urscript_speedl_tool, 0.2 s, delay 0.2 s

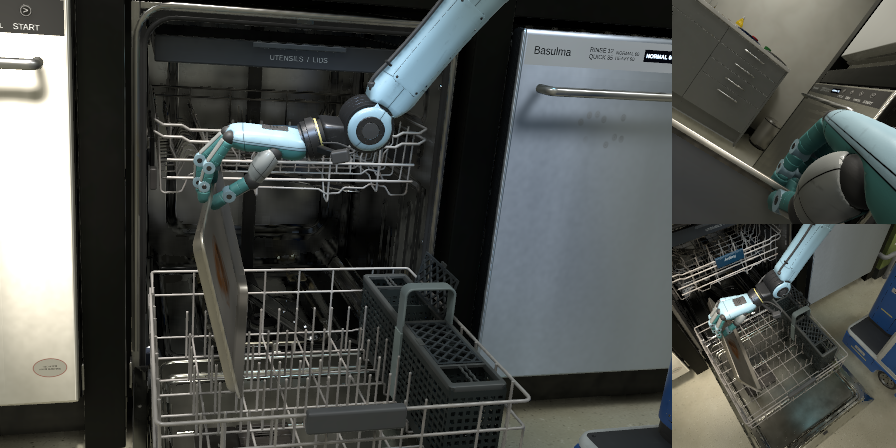R -165 305 1110, -55 83 -6, -83 -56 -10, 0, tips 18 49 147, 25 66 148, 5 67 148, -15 68 144, -33 66 130. Camera 725, 2 29 96, 100 -8 0

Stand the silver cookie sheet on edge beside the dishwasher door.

speedl(in_tool([0.004, 0.057, 0.050, -0.59, 0.13, -0.17]), a=5)
rq_move(255)
set_thumb([0.000, 0.000, 0.000])
set_index([-0.001, 0.005, 0.004])
set_middle([0.000, 0.000, 0.000])
set_ring([0.000, 0.000, 0.000])
set_little([0.000, 0.000, 0.000])
